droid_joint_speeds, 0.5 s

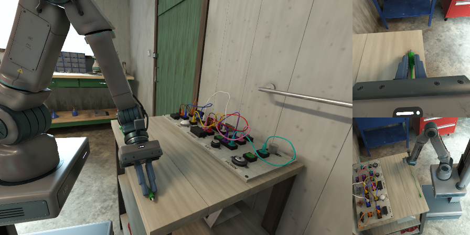R joints 21 22 18 142 -97 53 -23, 415 -195 15, 21 -75 -63, -96 -27 0, 12. Torso joints 387. Base. Camera 386 -521 318, 24 92 -31, 97 -23 7

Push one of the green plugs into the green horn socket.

[0.04, -0.34, 0.06, -0.06, 0.49, -0.16, -0.42, 1.00, 0.000, 0.000, 0.000, 0.000]
